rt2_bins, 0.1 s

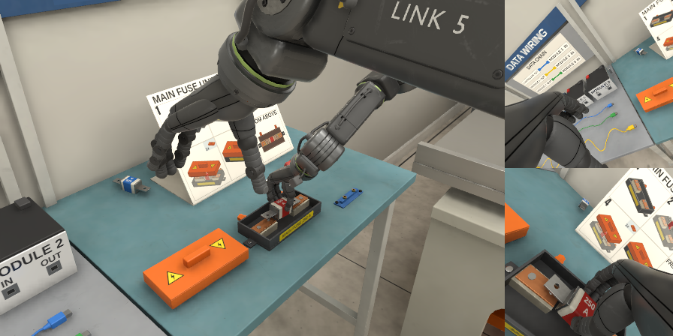R 519 -74 58, 0 1 -100, 96 -27 0, 27, tips 13 18 104, 18 58 106, 3 58 105, -10 57 102, -23 53 92. L 399 376 425, 0 0 -100, -100 0 0, 81, tips 13 10 103, 18 -89 104, 3 -90 105, -11 -90 102, -24 -88 86. Base. Camera 198 680 648, 40 -76 -51, -89 -46 -1

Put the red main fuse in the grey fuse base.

0 128 128 126 122 128 130 217 128 128 128 128 128 128 128 128 128 128 128 128 128 128 128 128 128 128 128 128 128 0 128 128 128 128 128 128 128 128 128 128 128 128 128 128 128 128 128 128
